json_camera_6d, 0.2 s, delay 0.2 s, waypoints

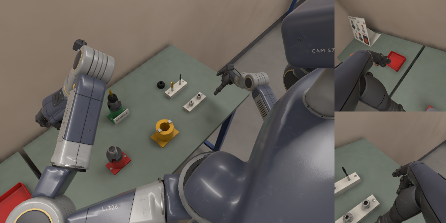R 233 -132 1079, -54 37 76, 22 -80 55, 72, tips 15 -12 123, 15 105 124, 6 44 75, -10 40 66, -22 39 60. L -274 14 646, -5 46 89, 96 -22 17, 96, tips 15 12 123, 23 -106 124, 6 -106 125, -10 -40 66, -22 -39 60. Base. Camera 962, -1 -57 -82
{"right": {"position": [0.233, -0.132, 1.079], "rotation": [-0.815, -0.460, -0.352, 0.215, -0.805, 0.553], "gripper": 0.072, "thumb": [0.015, -0.012, 0.123], "index": [0.015, 0.105, 0.124], "middle": [0.006, 0.044, 0.075], "ring": [-0.010, 0.040, 0.066], "little": [-0.022, 0.039, 0.060]}, "left": {"position": [-0.274, 0.014, 0.646], "rotation": [-0.271, -0.862, 0.428, 0.961, -0.220, 0.167], "gripper": 0.096, "thumb": [0.015, 0.012, 0.123], "index": [0.023, -0.106, 0.124], "middle": [0.006, -0.106, 0.125], "ring": [-0.010, -0.040, 0.066], "little": [-0.022, -0.039, 0.060]}, "base": [0.000, 0.000, 0.000]}

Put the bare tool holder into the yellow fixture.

{"right": {"position": [0.233, -0.132, 1.079], "rotation": [-0.813, -0.462, -0.355, 0.213, -0.803, 0.556], "gripper": 0.072, "thumb": [0.015, -0.012, 0.123], "index": [0.015, 0.106, 0.124], "middle": [0.006, 0.044, 0.075], "ring": [-0.010, 0.040, 0.066], "little": [-0.021, 0.039, 0.060]}, "left": {"position": [-0.270, 0.010, 0.651], "rotation": [-0.271, -0.863, 0.427, 0.961, -0.219, 0.168], "gripper": 0.096, "thumb": [0.015, 0.012, 0.123], "index": [0.023, -0.106, 0.124], "middle": [0.006, -0.106, 0.125], "ring": [-0.010, -0.040, 0.068], "little": [-0.021, -0.039, 0.059]}, "base": [0.000, 0.000, 0.000]}
